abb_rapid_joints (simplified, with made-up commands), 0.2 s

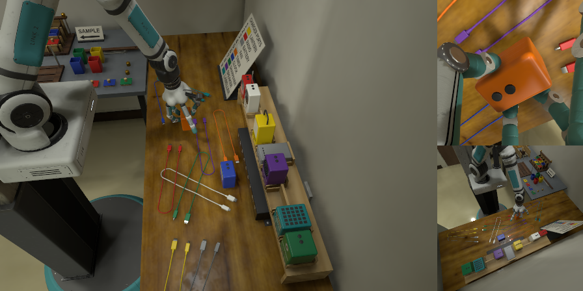R joints -33 28 127 -21 17 -128, 447 222 114, 19 0 -98, -98 -1 -19, 40, tips 0 -28 146, 98 -32 141, 16 23 146, -16 23 146, -89 -29 145. Torso joints 702. Base. Camera 471 -574 906, 8 62 -78, 99 -12 1
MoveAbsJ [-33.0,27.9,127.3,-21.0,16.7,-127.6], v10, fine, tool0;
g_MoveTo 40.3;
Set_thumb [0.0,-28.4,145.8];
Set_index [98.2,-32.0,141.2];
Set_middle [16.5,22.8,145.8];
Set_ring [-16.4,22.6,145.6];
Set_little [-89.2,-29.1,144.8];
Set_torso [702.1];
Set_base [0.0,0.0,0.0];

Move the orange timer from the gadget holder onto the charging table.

MoveAbsJ [-33.4,32.6,126.4,-23.2,13.8,-124.6], v200, fine, tool0;
g_MoveTo 25.5;
Set_thumb [0.0,-13.3,138.8];
Set_index [100.4,-32.3,140.0];
Set_middle [12.1,10.1,140.6];
Set_ring [-12.3,9.8,139.7];
Set_little [-88.9,-28.9,145.0];
Set_base [-0.2,0.2,0.0];
